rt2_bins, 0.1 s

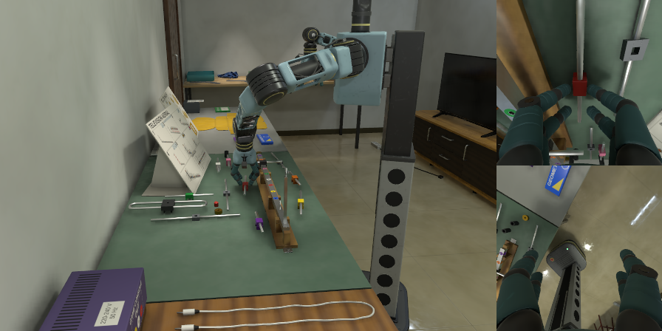R 292 -409 310, 0 0 -100, -57 -82 0, 112, tips 19 -66 131, 19 66 131, -19 66 131, -19 -66 131. L 417 167 36, 6 -24 -97, 96 29 -1, 22, tips 18 18 131, 19 -19 131, -19 -19 131, -19 19 131. Base. Camera -39 1504 579, 30 -90 -33, -95 -31 -1

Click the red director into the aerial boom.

0 128 128 128 128 128 128 0 128 128 128 128 128 128 128 128 128 128 128 128 128 128 128 128 128 128 230 128 125 128 128 131 128 128 131 128 128 125 128 128 128 128
